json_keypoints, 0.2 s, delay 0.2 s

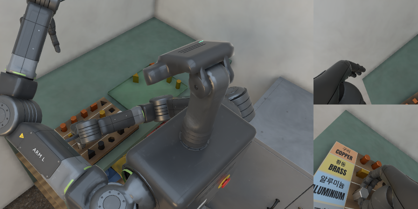R 426 87 57, 0 -1 -100, 98 -18 0, 16, tips 15 32 123, 24 64 125, 5 62 124, -10 43 56, -22 42 51. L 565 52 454, 0 0 -100, -100 0 0, 96, tips 15 12 123, 21 -106 124, 4 -106 125, -13 -107 122, -28 -104 102. Base. Camera -172 323 992, 44 -49 -75, -69 -72 7
{"right": {"points": [425.7, 87.8, 176.5, 408.1, 90.2, 56.5, 443.2, 83.6, 56.5], "thumb": [15.0, 32.3, 123.5], "index": [23.6, 64.1, 125.3], "middle": [5.5, 61.9, 123.9], "ring": [-10.4, 42.6, 55.7], "little": [-22.0, 41.9, 51.0]}, "left": {"points": [565.5, 52.0, 574.1, 507.4, 51.8, 454.1, 623.4, 51.7, 454.1], "thumb": [15.1, 12.0, 123.1], "index": [21.1, -105.7, 124.2], "middle": [4.0, -106.2, 125.3], "ring": [-12.5, -106.9, 121.5], "little": [-28.1, -104.4, 102.2]}, "base": [0.0, 0.0, 0.000]}

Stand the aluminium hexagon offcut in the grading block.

{"right": {"points": [425.8, 87.9, 174.0, 415.4, 89.0, 54.0, 436.1, 85.1, 54.0], "thumb": [16.0, 40.3, 121.5], "index": [22.6, 58.1, 123.3], "middle": [5.5, 58.9, 122.9], "ring": [-10.8, 42.6, 55.5], "little": [-21.5, 41.3, 51.2]}, "left": {"points": [565.5, 51.7, 574.1, 507.4, 51.7, 454.1, 623.4, 51.6, 454.0]}, "base": [-0.1, -0.1, 0.000]}
